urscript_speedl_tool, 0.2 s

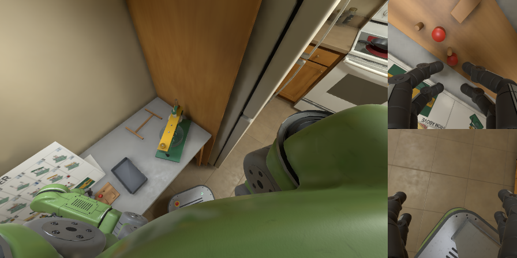R 313 1095 -168, 37 88 -29, -49 -8 -87, 126, tips 18 -74 147, 18 74 147, -18 74 147, -18 -74 147. L -565 765 11, -23 97 -2, 7 -1 -100, 25, tips 19 21 146, 18 -21 147, -18 -21 147, -18 21 146. Base. Head -20 60. Camera 1661, 0 87 50, 100 0 0

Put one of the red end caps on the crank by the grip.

speedl(in_tool([0.000, 0.000, 0.000, 0.00, 0.00, 0.00]), a=5) # right
rq_move(0) # right
set_thumb([0.000, 0.000, 0.000]) # right
set_index([0.000, 0.000, 0.000]) # right
set_middle([0.000, 0.000, 0.000]) # right
set_ring([0.000, 0.000, 0.000]) # right
speedl(in_tool([0.014, 0.001, 0.058, 0.00, 0.00, 0.00]), a=5) # left
rq_move(210) # left
set_thumb([0.000, -0.011, 0.000]) # left
set_index([0.000, 0.017, 0.000]) # left
set_middle([0.000, 0.017, 0.000]) # left
set_ring([0.000, -0.011, 0.000]) # left
set_base([0.000, 0.000, 0.00])
set_head([0.00, 0.00])
